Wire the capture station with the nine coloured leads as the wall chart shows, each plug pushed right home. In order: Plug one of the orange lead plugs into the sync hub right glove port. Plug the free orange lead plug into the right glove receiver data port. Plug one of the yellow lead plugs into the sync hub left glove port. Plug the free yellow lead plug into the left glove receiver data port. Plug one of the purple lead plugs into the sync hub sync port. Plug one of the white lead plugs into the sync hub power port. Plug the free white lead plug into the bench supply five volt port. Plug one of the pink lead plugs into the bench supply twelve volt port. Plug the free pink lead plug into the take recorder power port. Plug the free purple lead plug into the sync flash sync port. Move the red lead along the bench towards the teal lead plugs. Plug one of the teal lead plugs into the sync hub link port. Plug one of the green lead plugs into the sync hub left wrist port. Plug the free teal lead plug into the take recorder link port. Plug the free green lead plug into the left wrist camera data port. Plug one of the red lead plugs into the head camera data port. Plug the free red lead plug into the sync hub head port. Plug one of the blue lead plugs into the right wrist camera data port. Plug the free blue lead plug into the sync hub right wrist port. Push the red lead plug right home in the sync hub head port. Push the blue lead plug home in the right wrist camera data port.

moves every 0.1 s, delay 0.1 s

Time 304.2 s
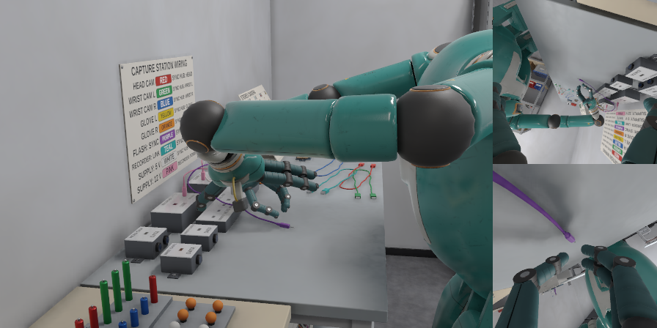C514 R513606561562567460573468560018t500482646i512517647m488517646e546542593 L497567465529567568405525517126t500601626i512398629m488398628e546525393

R503510500
R504513499
R503514499
R502513499
R501511500
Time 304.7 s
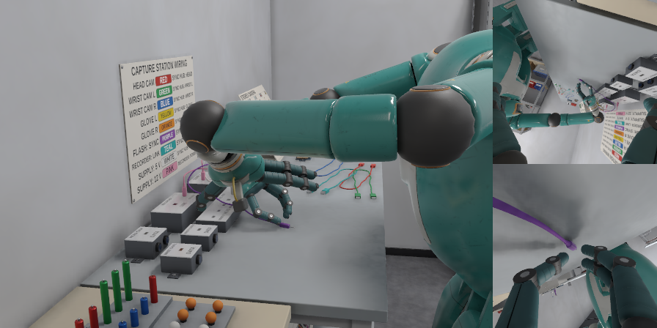C514 R514612561562567460573468560018t500482646i512517647m488517646e547546590 L497567465529567568405525517126t500601626i512398629m488398628e546525393

R501508500
R501507500
R502507501501500500500t500497501
hold
Rt500495502
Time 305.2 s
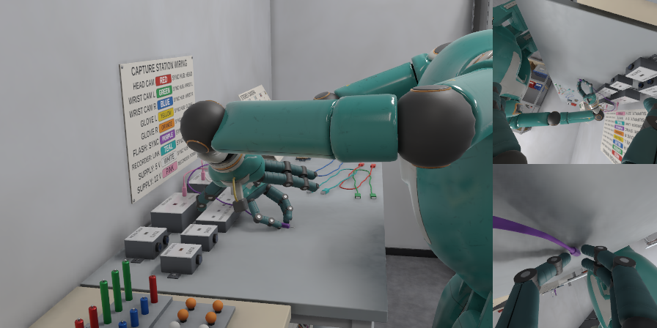C514 R514613560562567459574469560015t500485644i512517647m488517646e547547589 L497568465529567568405525517126t500601626i512398629m488398628e546525393

Rt500494502
Rt500499502i500496500m500496500
Rt500501502i500495500
Ri500495500m500495500
R502505502t500501502i500495500m500495500
Rt500502501i500495500m500495500
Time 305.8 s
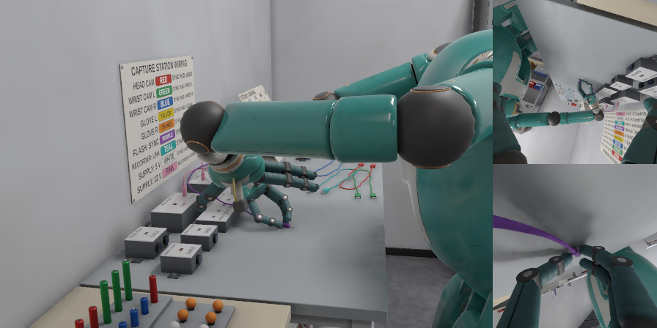C514 R514613561562567459574468560007t500489645i512514647m488512647e547547589 L497568465529567568405525517126t500601626i512398629m488398628e546525393

Rt500503501i500494500m500495500
Rt500499501i500499500m500495500
Rt500498500m500495500
Rt500506498i500494498m500496499
Rt500517492i500485494m500489494
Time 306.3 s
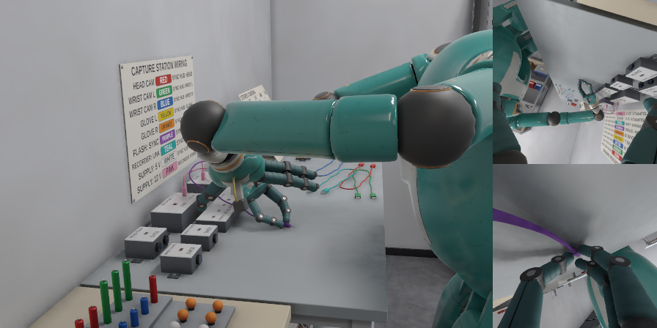C514 R514613561562567460573468560003t500490645i512513647m488506647e547547588 L497568465529567568405525517126t500601626i512398629m488398628e546525393

Rt500526484i500476489m500482489
Rt500526483i500473487m500482489
Rt500524484m500485491
R501502501t500523486
R501498501m500487492
